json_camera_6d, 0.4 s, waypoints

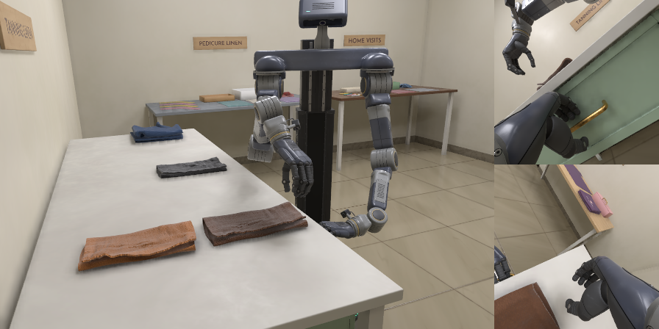R 131 69 1052, -9 98 18, 71 19 -68, 36, tips 15 21 124, 21 73 126, 4 72 125, -12 72 122, -28 75 109. L 214 273 1246, -65 76 -4, 67 60 44, 43, tips 15 -17 124, 21 -76 126, 4 -74 125, -13 -77 121, -27 -79 110. Base. Camera 1301, -3 -96 -28
{"right": {"position": [0.131, 0.069, 1.052], "rotation": [0.700, -0.064, 0.712, 0.709, 0.189, -0.680], "gripper": 0.036, "thumb": [0.015, 0.021, 0.124], "index": [0.021, 0.073, 0.126], "middle": [0.004, 0.072, 0.125], "ring": [-0.012, 0.072, 0.122], "little": [-0.028, 0.075, 0.109]}, "left": {"position": [0.214, 0.273, 1.246], "rotation": [-0.357, -0.256, 0.898, 0.672, 0.598, 0.437], "gripper": 0.043, "thumb": [0.015, -0.017, 0.124], "index": [0.021, -0.076, 0.126], "middle": [0.004, -0.074, 0.125], "ring": [-0.013, -0.077, 0.121], "little": [-0.027, -0.079, 0.110]}, "base": [0.000, 0.000, 0.000]}

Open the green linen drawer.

{"right": {"position": [0.131, 0.070, 1.051], "rotation": [0.700, -0.064, 0.712, 0.709, 0.189, -0.680], "gripper": 0.036, "thumb": [0.015, 0.021, 0.124], "index": [0.021, 0.072, 0.126], "middle": [0.004, 0.073, 0.125], "ring": [-0.013, 0.072, 0.122], "little": [-0.028, 0.075, 0.109]}, "left": {"position": [0.211, 0.274, 1.246], "rotation": [-0.352, -0.257, 0.900, 0.680, 0.590, 0.435], "gripper": 0.032, "thumb": [0.015, -0.023, 0.124], "index": [0.021, -0.068, 0.126], "middle": [0.004, -0.068, 0.125], "ring": [-0.013, -0.071, 0.121], "little": [-0.027, -0.075, 0.110]}, "base": [0.000, 0.000, -0.001]}
